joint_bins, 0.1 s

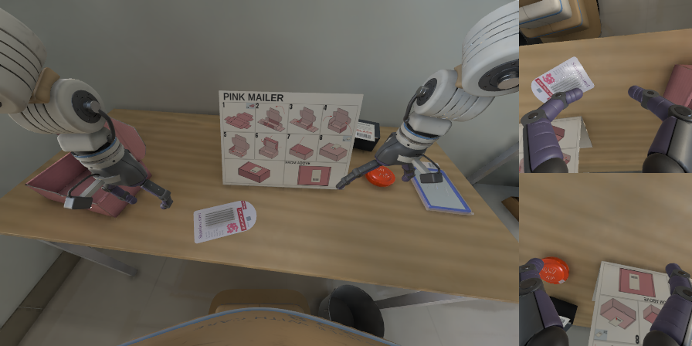R joints 128 40 -119 113 -73 19 63, 384 -291 140, 6 0 -100, -13 99 0, 126, tips 0 -90 136, 0 89 137. L joints 132 38 -116 129 -71 24 78, 317 254 151, 0 0 -100, 17 99 0, 60, tips 0 38 138, 0 -38 139. Torso joints 438. Base. Head 0 49. Camera 105 0 503, 65 0 -76, 0 -100 0

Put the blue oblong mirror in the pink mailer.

131 137 116 120 136 121 116 255 128 143 135 128 106 137 128 128 128 128 128 128 128 122 128 128 128 128 128 128 128 128 128 128 128 128
